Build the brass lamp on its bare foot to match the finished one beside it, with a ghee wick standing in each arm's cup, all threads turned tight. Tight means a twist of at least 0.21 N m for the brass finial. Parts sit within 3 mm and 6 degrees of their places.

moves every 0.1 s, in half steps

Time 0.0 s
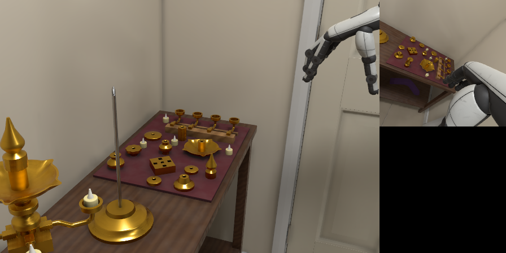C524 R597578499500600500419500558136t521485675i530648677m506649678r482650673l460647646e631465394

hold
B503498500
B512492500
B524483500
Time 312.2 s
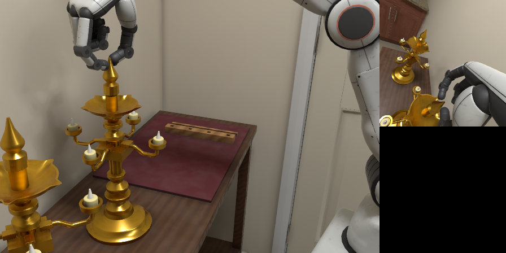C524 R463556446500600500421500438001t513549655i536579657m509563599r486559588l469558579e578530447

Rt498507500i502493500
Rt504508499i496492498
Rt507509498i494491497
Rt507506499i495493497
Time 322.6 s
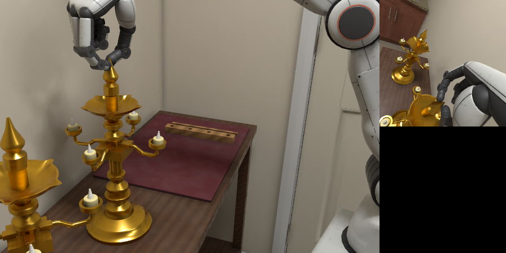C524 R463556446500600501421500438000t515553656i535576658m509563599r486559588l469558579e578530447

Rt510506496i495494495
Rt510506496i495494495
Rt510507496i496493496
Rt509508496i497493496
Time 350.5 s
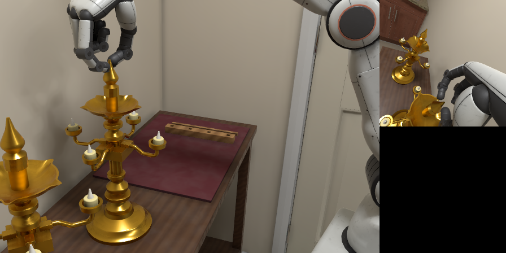C524 R463557446500600501421500438000t513550655i537578657m510563599r486558588l470558580e579530447

Rt501506499i498494499
Rt506508498i495492497
Rt508509498i494491497
R504498503t507505499i496494497
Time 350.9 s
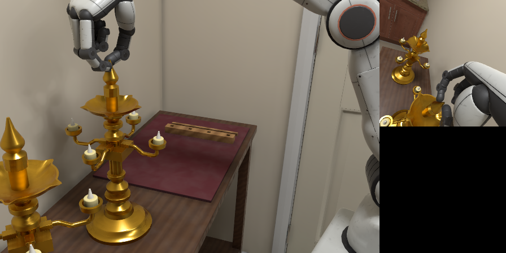C524 R463556446500600500421500438000t513555654i536574657m510563599r486558588l470558580e579530447

Rt507504499i496494497
hold
Rt507504498
Ri497494496
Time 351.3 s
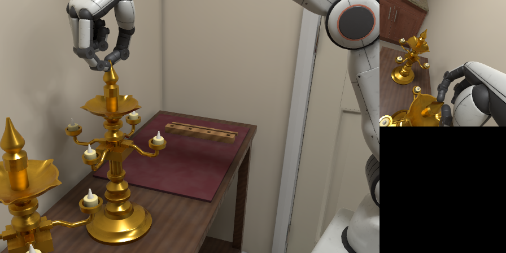C524 R463556446500600500421500438000t514555655i534575658m510563599r486558588l470558580e578530447

Rt508504498
Ri496494496
hold
Ri497494496
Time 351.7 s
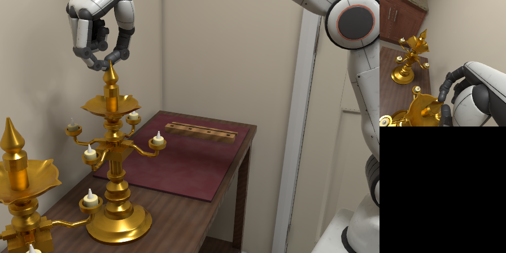C524 R462556446500600501421500438000t515555655i531575657m510563599r486558588l470558580e578530447

Rt502496500i501502500
Rt500494500i503504500
Ri504504500
Rt498497500i504502500
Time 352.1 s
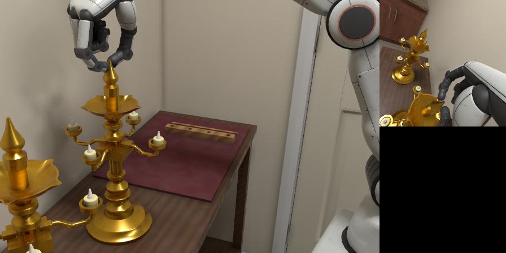C524 R463557446500600500421500438000t515550655i535579657m510563599r486558588l470558580e579530447

Rt496500500i503499500
Rt496502500i503497500
Rt497503500
Rt501504499i500496499
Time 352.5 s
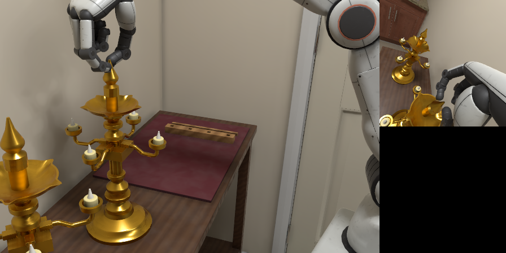C524 R463557446500600500421500438000t511552655i538576657m510563599r486558588l470558580e579530447

Rt505507499i496493498
Rt508509498i494491497
Rt507506499
hold
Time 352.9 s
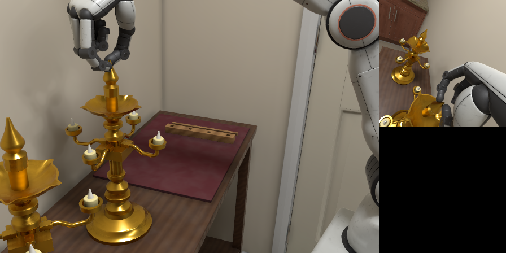C524 R463556446500600500421500438000t513555655i536574658m510563599r486558588l470558580e579530447

Rt507504498i496494496
hold
hold
hold
Rt507504498i497494496
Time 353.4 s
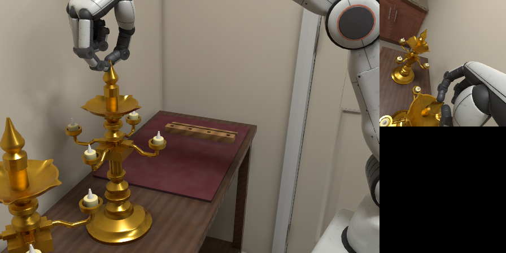C524 R463556446500600500421500438000t514555655i534575658m510563599r486558588l470558580e578530447

hold
hold
Rt501498500i500500499
Rt499496500i502502500
Rt498495500i503503500
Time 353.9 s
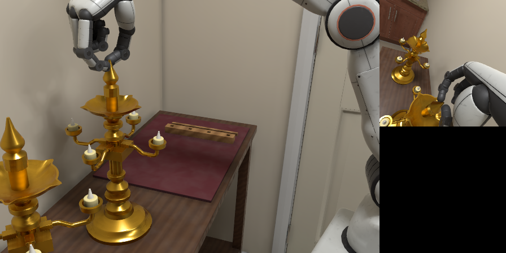C524 R463556446500600500421500438000t514554655i534576657m510563599r486558588l470558580e578530447

Ri503502500
Rt498499500i503501500
Rt498501500i502499500
Rt498502500
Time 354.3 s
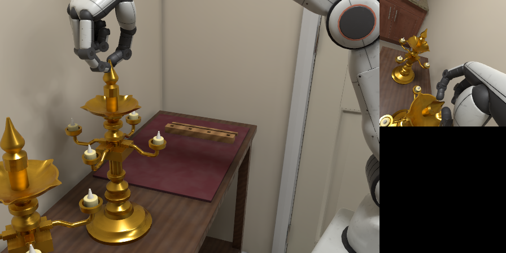C524 R463557446500600500421500438000t512551655i538577657m510563599r486558588l470558580e579530447

Rt500503500i500497500
Rt504505499i497495498
Rt507508498i495492497
Rt507508498i494492496
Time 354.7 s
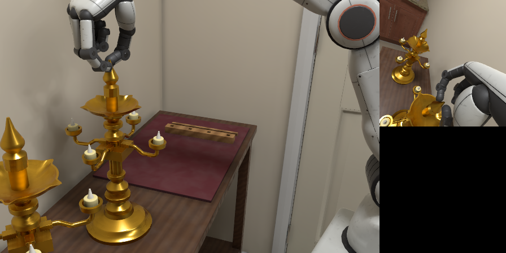C524 R463557446500600500421500438000t514555654i537574657m510563599r486558588l470558580e579530447

Rt506505499i495493497
hold
Rt507505498i497493496
hold
hold
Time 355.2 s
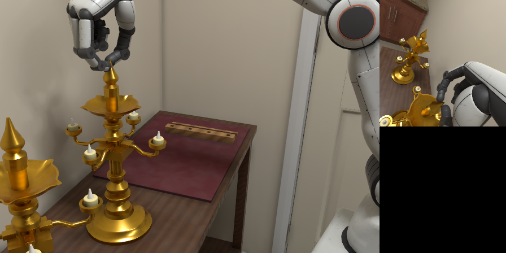C524 R463556446500600500421500438000t514554655i535574658m510563599r486558588l470558580e578530447

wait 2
Ri496494496
hold
Rt503504498i498495497
Rt499500499i502499499
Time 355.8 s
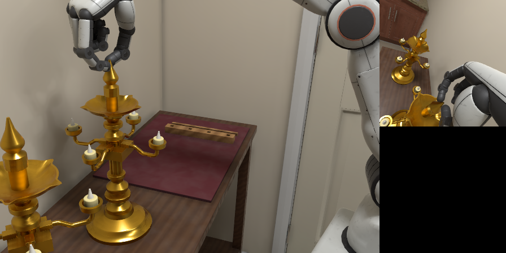C524 R463556446500600501421500438000t514554655i534575658m510563599r486558588l470558580e578530447

Rt497497499i504502499
Rt498495500i502504500
Rt502493500i497506500
Rt508494500i493505500
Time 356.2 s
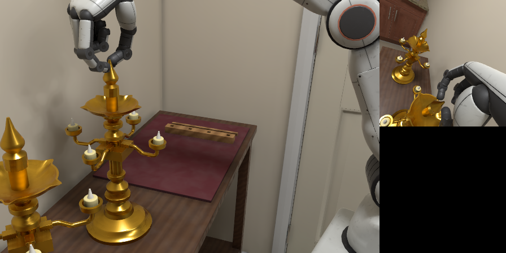C524 R463557446500600500421500438001t514549655i535580657m510563599r486558588l470558580e579530447

Rt510495500i490504500
Rt499501500i501500500
Rt502501500i499503500m500499504r500500502l500499501
Rt504501500i496504500m499499507r500498504l500499502
